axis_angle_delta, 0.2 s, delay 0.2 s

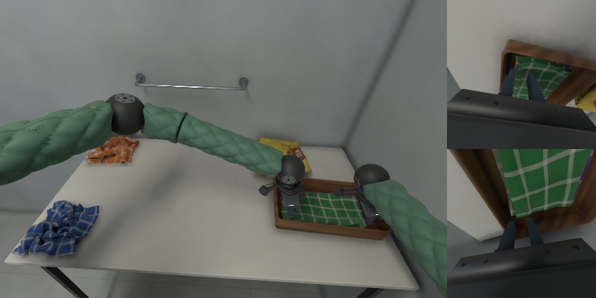R 903 -551 75, 18 -30 -94, 93 37 6, 26. L 805 -306 75, 13 -17 -98, 93 37 6, 25. Base. Camera 264 -315 745, 68 36 -64, 48 -88 2

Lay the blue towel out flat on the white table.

right position: -0.5 1.7 4.9; rotation: 0.52 -0.85 -0.03 1.1; gripper: 2.9
left position: -0.5 1.7 5.0; rotation: 0.59 -0.80 0.08 0.9; gripper: 2.8
